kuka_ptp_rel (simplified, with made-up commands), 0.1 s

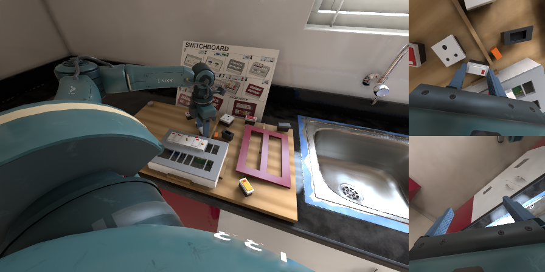R joints 116 2 84 76 66 100 99, 390 -546 301, 0 0 -100, 0 100 0, 110. L joints 74 79 -80 106 -95 85 9, 401 415 55, 0 0 -100, -29 -96 0, 44. Torso joints 386. Base. Head 47 43. Camera 85 61 469, 49 54 -69, 74 -68 0

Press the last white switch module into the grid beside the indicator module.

L: PTP_REL {A1 1.09, A2 0.27, A3 1.12, A4 0.64, A5 0.84, A6 2.06, A7 2.22}
L: GRIP(33.2)
